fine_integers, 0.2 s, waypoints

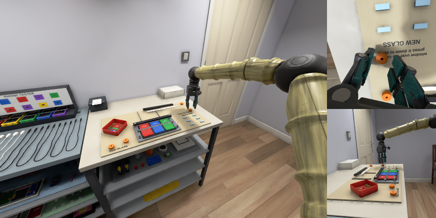R 916 -248 59, -1 0 -100, 2 100 0, 40. Camera 141 -5 475, 87 -4 -50, -5 -100 0
91562,-24820,5876,-252,-31361,-10,3987

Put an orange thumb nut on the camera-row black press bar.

91488,-24794,4833,-254,-31362,-12,3986
